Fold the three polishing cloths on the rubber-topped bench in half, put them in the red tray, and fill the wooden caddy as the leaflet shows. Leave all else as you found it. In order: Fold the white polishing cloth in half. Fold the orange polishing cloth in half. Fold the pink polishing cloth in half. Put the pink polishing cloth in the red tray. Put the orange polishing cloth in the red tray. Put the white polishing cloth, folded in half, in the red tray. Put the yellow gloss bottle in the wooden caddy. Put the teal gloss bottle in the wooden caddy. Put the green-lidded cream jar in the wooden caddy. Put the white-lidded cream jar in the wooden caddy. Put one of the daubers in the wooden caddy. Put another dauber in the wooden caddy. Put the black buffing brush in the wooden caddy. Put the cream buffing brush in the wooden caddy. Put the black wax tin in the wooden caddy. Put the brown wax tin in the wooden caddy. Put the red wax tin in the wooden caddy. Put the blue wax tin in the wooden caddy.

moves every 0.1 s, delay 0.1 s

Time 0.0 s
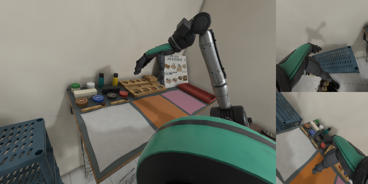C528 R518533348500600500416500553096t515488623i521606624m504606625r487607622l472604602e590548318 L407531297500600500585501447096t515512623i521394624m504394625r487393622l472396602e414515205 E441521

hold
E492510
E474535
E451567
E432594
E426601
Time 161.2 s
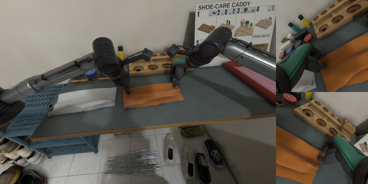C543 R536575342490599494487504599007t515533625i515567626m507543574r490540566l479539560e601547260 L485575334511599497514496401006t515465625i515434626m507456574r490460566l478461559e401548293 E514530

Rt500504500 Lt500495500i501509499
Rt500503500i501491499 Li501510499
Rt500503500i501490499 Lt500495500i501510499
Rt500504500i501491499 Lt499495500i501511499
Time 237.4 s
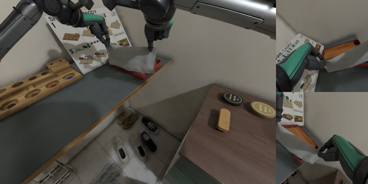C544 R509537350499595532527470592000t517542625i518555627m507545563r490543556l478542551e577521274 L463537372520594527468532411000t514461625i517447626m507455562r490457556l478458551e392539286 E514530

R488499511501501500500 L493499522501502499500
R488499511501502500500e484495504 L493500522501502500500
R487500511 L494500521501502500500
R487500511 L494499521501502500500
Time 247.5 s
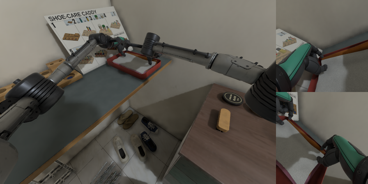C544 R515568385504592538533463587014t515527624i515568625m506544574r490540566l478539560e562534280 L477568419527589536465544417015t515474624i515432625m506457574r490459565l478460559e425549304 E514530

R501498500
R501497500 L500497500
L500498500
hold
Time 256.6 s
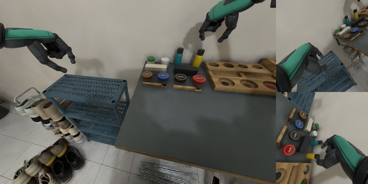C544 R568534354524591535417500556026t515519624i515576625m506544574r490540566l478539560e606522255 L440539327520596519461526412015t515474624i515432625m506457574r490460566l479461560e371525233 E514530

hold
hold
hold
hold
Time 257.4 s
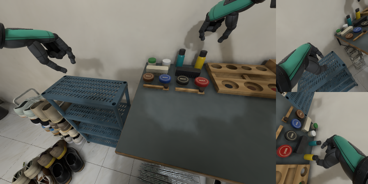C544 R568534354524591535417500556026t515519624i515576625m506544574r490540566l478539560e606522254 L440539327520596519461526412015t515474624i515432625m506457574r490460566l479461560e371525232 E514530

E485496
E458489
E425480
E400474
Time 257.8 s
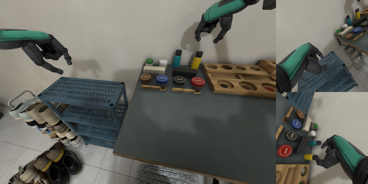C543 R557534358521591537413500550026t515519624i515576625m506544574r490540566l478539560e603522262 L432539322518596521468526409015t515474624i515432625m506457574r490460566l479461560e371526222 E509529

E394473
E411477
R500500500 E443486
hold
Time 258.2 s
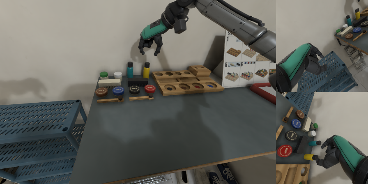C536 R503537370505591542401500513026t515519624i515576625m506544574r490540566l478539560e582525299 L401542288509596527505526404015t515474624i515432625m506457574r490460566l479461560e383528173 E487523

hold
hold
hold
hold
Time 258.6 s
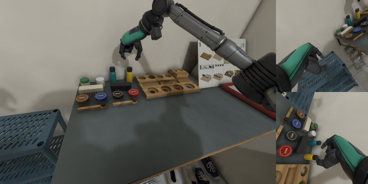C535 R494537370503591542400500507026t515519624i515576625m506544574r490540566l478539560e578525303 L397542282507596527511526404015t515474624i515432625m506457574r490460566l479461560e386529166 E483522

hold
R499504506
R498509514500499500500
R497516523500498500500
R497519528
R497520527500498500500
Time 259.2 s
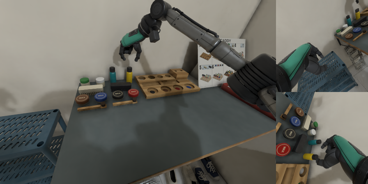C535 R493541376502591542400500505026t515519624i515576625m506544574r490540566l478539560e573528305 L397542282507596527511526404015t515474624i515432625m506457574r490460566l479461560e386529166 E483522

R498518522501498500500
R499517516
R500516512501499500500
R500516510
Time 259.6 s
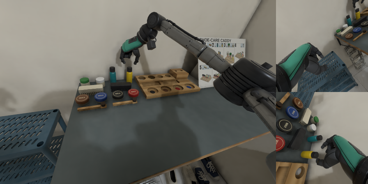C535 R493548384501591542400500503026t515519624i515576625m506544574r490540566l478539560e568530307 L397542282507596527511526404015t515474624i515432625m506457574r490460566l479461560e386529166 E483522

R500515508
R500514507
R501513505
R501510503
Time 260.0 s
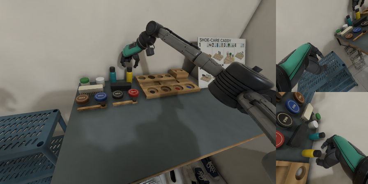C535 R492555388501591542400500502026t515519624i515576625m506544574r490540566l478539560e566533307 L397542282507596527511526404015t515474624i515432625m506457574r490460566l479461560e386529166 E483522

R501507501
hold
hold
hold
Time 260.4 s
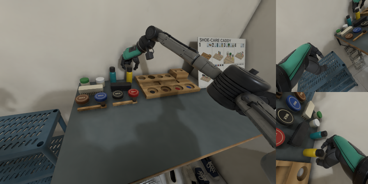C535 R493558389501591542400500502026t515519624i515576625m506544574r490540566l478539560e566534307 L397542282507596527511526404015t515474624i515432625m506457574r490460566l479461560e386529166 E483522

hold
hold
hold
R499499500
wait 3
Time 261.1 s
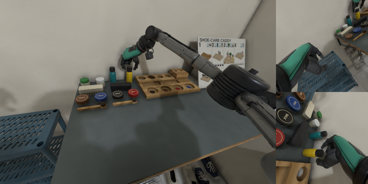C535 R492557389501591542400500502026t515519624i515576625m506544574r490540566l478539560e566534308 L397542282507596527511526404015t515474624i515432625m506457574r490460566l479461560e386529166 E483522

R499500501t500506500i500495500
hold
R499500501
Rt500504500i500495500
Rt500503500
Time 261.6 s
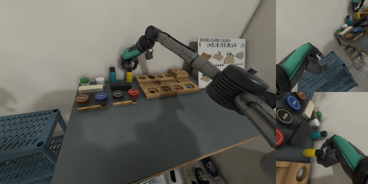C535 R492558389501591542400500502018t515525624i515571625m506544574r490540566l478539560e565534308 L397542282507596527511526404015t515474624i515432625m506457574r490460566l479461560e386529166 E483522

Rt500503500i500495500
Rt500504500i500495500
Rt500502499i500498499
Rt501507498i501493498m500500499r500500499l501500499
Rt501513497i501488497m500500497r500500497l501500497
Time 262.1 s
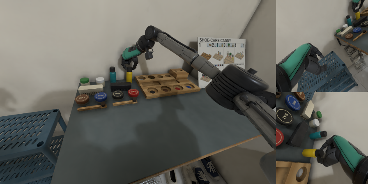C535 R492558389501591542400500502014t515526624i515567625m506544574r490540566l479539559e565534308 L397542282507596527511526404015t515474624i515432625m506457574r490460566l479461560e386529166 E483522

R500499500t501514497i501487497
R500497500m500500497r500500497
R500495500t501514496i502486496m500500497r500500497l501500497
R500491499m500500497e499492500
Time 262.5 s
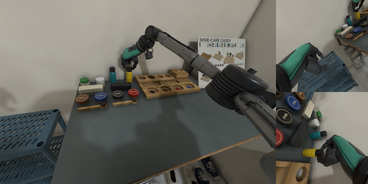C535 R492557389501591542400500502013t515528624i515567625m506544570r490540562l479539556e565534308 L397542282507596527511526404015t515474624i515432625m506457574r490460566l479461560e386529166 E483522

R500487499m500500497r500500497
R502482499m500500497r500500497l500500498
R503480499500501500500
R507478500500502500500m500500497r500501498l500501498
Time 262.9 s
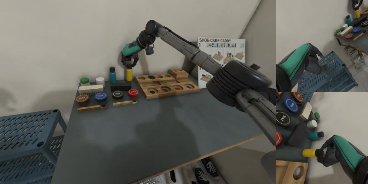C535 R492552389501591542400500502013t515528624i515567625m506544567r490540559l479539554e565531308 L397542282507596527511526404015t515474624i515432625m506457574r490460566l479461560e386529166 E483522

R513478501500503500500
R521483503500504500500
R526491505500504500500m500501498r499501499l500501499
R532497508500505500500
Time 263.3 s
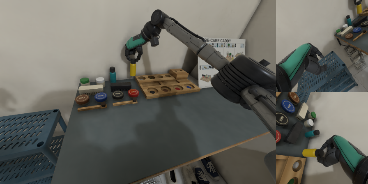C535 R500544390503591542400500507013t515528624i515567625m506544564r490541558l479540552e568528307 L397542282507596527511526404015t515474624i515432625m506457574r490460566l479461560e386529166 E483522

R538500510500505500500
R544499512500505500500t500513497r500501499l500501499e520499495
R547499513500505500500
R548499513500506499500
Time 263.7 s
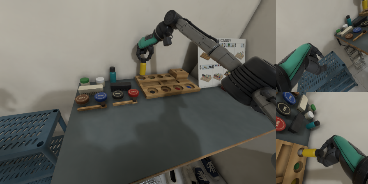C535 R517544394506591542401499514013t515528624i515567625m506545563r490542556l478542551e575528305 L397542282507596527511526404015t515474624i515432625m506457574r490460566l479461560e386529166 E483522

R545499512500506499500r500502499
R540499511500505500500
R533499510500505500500
R525501508500504500500
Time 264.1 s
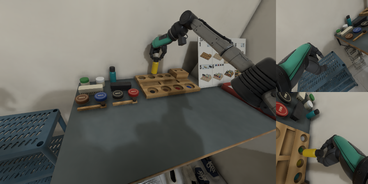C535 R532544398508591541402499521013t515528624i515567625m506545563r490543556l478542551e579528304 L397542282507596527511526404015t515474624i515432625m506457574r490460566l479461560e386529166 E483522

R520503506500503499500
R517506504500502499500
R514508504500502500500
R510509503500502500500
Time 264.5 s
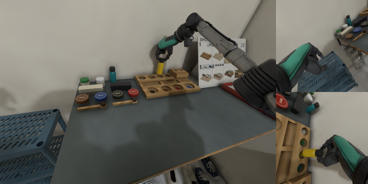C535 R540546401511591541403500525013t515528624i515567625m506545563r490543556l478542551e581529303 L397542282507596527511526404015t515474624i515432625m506457574r490460566l479461560e386529166 E483522

R506507502
R503504500
hold
hold
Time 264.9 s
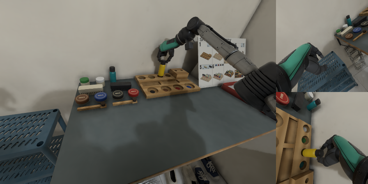C535 R542549401511591541403500526013t515528624i515567625m506545563r490543556l478542551e582530303 L397542282507596527511526404015t515474624i515432625m506457574r490460566l479461560e386529166 E483522

hold
R500500500
R499501500
R499502500
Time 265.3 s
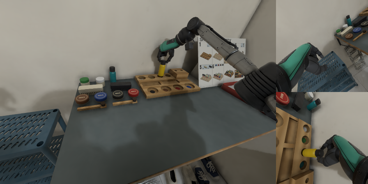C535 R542549402511591541403500526013t515528624i515567625m506545563r490543556l478542551e582530303 L397542282507596527511526404015t515474624i515432625m506457574r490460566l479461560e386529166 E483522

R499502500
R499502500
R499502500
R499502500
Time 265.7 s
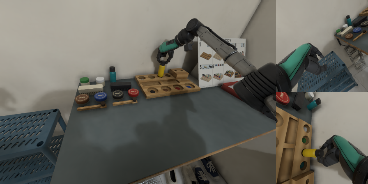C535 R541550402511591541403500526013t515528624i515567625m506545563r490543556l478542551e582531303 L397542282507596527511526404015t515474624i515432625m506457574r490460566l479461560e386529166 E483522

Re503498498
R500500499
hold
R500500499
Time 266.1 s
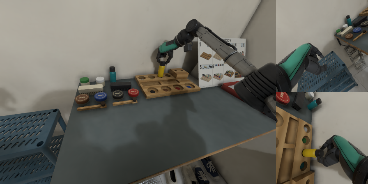C535 R541550402511591541403500526013t515528624i515567625m506545563r490543556l478542551e582531303 L397542282507596527511526404015t515474624i515432625m506457574r490460566l479461560e386529166 E483522

hold
hold
R500500500
R500501500
R500503500
